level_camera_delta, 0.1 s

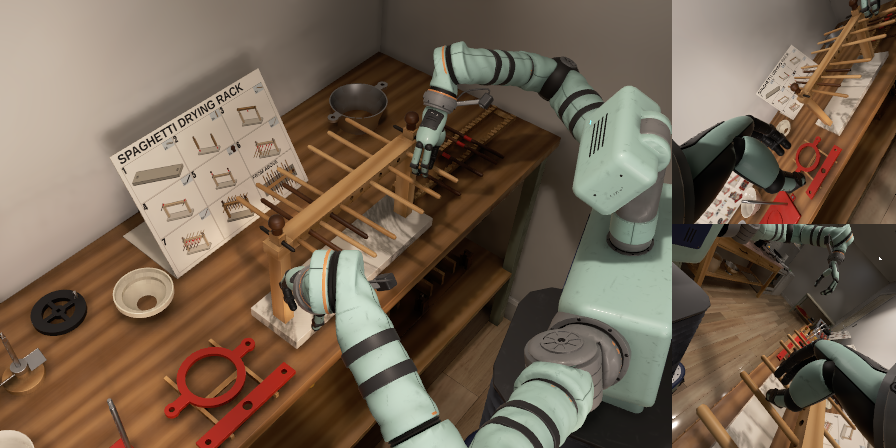R 180 960 1083, -3 99 -11, -53 -11 -84, 17, tips 13 25 105, 18 54 105, 3 54 105. L -38 864 658, 0 100 0, 56 0 -83, 35, tips 12 -16 105, 18 -63 105, 4 -63 105. Base. Camera 1250, 0 72 70, 100 -1 0

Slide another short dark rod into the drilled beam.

R500500499500500500501t500500500m500500500 L500500499500500500499t500501500i500499500m499500501 B500499497
